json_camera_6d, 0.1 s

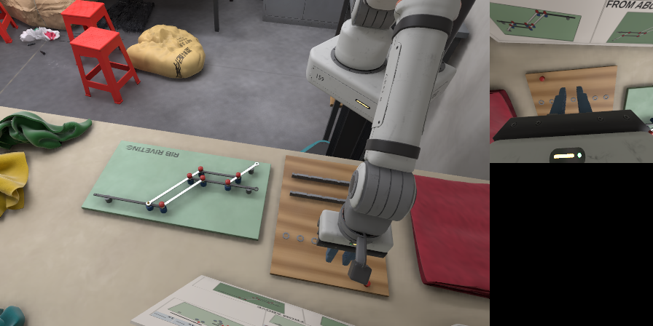R 177 178 594, -3 63 77, -98 -16 10, 20. Base. Camera 650, 2 -63 -77
{"arm": {"position": [0.177, 0.178, 0.594], "rotation": [-0.188, 0.757, -0.626, -0.982, -0.163, 0.098], "gripper": 0.020}, "base": [0.000, 0.000, 0.000]}

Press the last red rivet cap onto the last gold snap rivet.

{"arm": {"position": [0.221, 0.195, 0.589], "rotation": [-0.187, 0.757, -0.626, -0.982, -0.160, 0.101], "gripper": 0.020}, "base": [0.000, 0.000, 0.000]}
